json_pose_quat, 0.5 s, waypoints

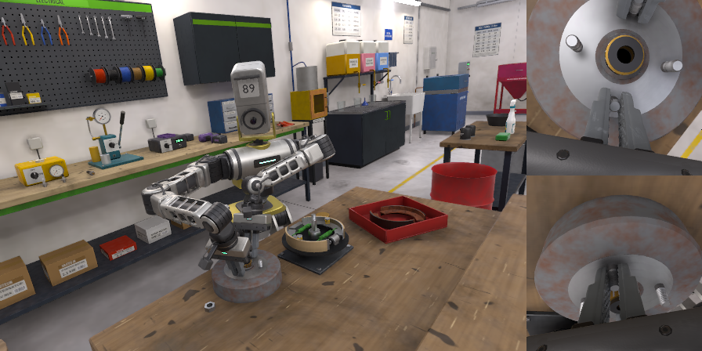R 469 -290 63, -24 24 -94, -72 -69 0, 11. L 402 -221 64, 24 -25 -94, -72 -69 0, 11. Base. Camera 1226 -518 567, -88 39 -28, 43 90 -10
{"right": {"position": [0.469, -0.290, 0.063], "rotation": [0.067, -0.906, 0.386, 0.159], "gripper": 0.011}, "left": {"position": [0.402, -0.221, 0.064], "rotation": [0.067, 0.905, -0.388, 0.162], "gripper": 0.011}, "base": [0.000, 0.000, 0.000]}

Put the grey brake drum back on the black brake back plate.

{"right": {"position": [0.468, -0.290, 0.076], "rotation": [0.067, -0.907, 0.385, 0.158], "gripper": 0.000}, "left": {"position": [0.403, -0.219, 0.077], "gripper": 0.000}}
